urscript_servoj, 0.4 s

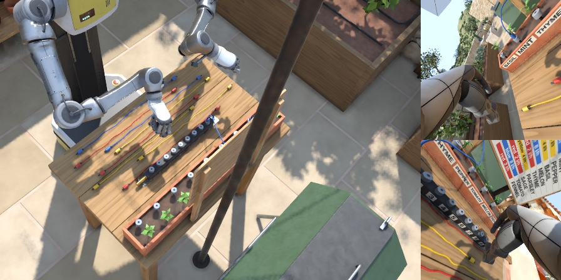R joints 51 30 -72 110 9 -111 73, 613 -117 136, 8 -45 -89, 99 -7 12, 14, tips 16 29 122, 18 72 124, 7 47 80, -11 44 71. L joints 36 49 -53 117 6 -106 65, 611 328 165, 1 46 -89, -95 -28 -16, 13, tips 16 -30 122, 18 -72 124, 7 -47 80, -11 -44 71. Torso joints 788. Base. Camera 1229 -707 1708, -25 41 -88, 72 68 11
servoj([0.8908, 0.5197, -1.2650, 1.9158, 0.1556, -1.9329, 1.2693]) # right
rq_move(220) # right
set_thumb([0.016, 0.029, 0.122]) # right
set_index([0.018, 0.072, 0.124]) # right
set_middle([0.007, 0.047, 0.080]) # right
set_ring([-0.011, 0.044, 0.071]) # right
servoj([0.6273, 0.8466, -0.9198, 2.0498, 0.1040, -1.8568, 1.1264]) # left
rq_move(222) # left
set_thumb([0.016, -0.030, 0.122]) # left
set_index([0.018, -0.072, 0.124]) # left
set_middle([0.007, -0.047, 0.080]) # left
set_ring([-0.011, -0.044, 0.071]) # left
set_torso([0.788])
set_base([0.000, 0.000, 0.0000])

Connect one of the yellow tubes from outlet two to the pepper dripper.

servoj([0.9152, 0.5630, -1.4224, 1.8433, 0.1252, -1.9175, 1.1324]) # right
set_thumb([0.016, 0.029, 0.123]) # right
set_index([0.017, 0.072, 0.124]) # right
set_ring([-0.011, 0.044, 0.070]) # right
servoj([0.6683, 0.8440, -1.1299, 1.9243, 0.0175, -1.8093, 0.9960]) # left
set_thumb([0.017, -0.030, 0.122]) # left
set_base([0.000, 0.000, 0.0005])
